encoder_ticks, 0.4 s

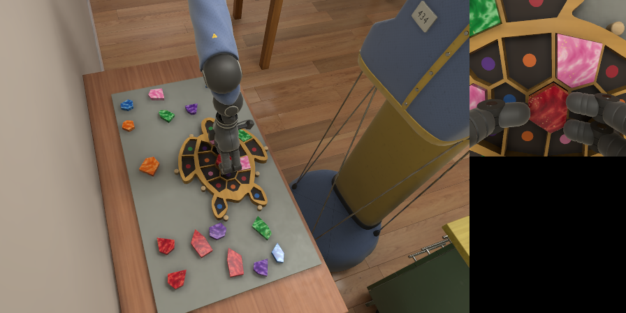R joints 89 34 -112 117 -68 -11 86, 617 -119 900, 1 4 -100, 10 99 4, 34, tips 0 -29 159, 15 27 160, -15 28 160. Torso joints 825. Camera 886 384 1813, -28 -46 -84, -91 42 8
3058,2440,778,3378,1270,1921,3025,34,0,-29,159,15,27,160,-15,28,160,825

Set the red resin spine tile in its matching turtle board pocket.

3052,2439,776,3373,1274,1916,3020,20,0,-25,157,15,25,159,-15,25,159,825
